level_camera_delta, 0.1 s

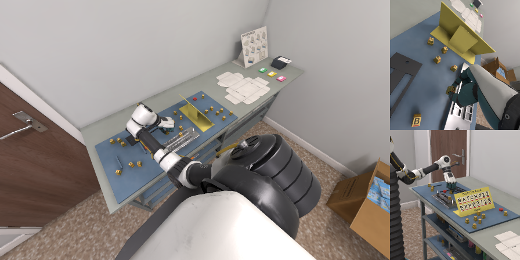R -165 619 459, -8 100 -6, 81 10 58, 4, tips 15 33 124, 16 59 125, 7 44 66, -10 40 59, -21 40 53. Base. Head -46 53. Camera 1548, 0 80 60, 100 0 0

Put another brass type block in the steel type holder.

R518486486490459509496t501512496i502489495m500500497r500501499l500501498 B500500500
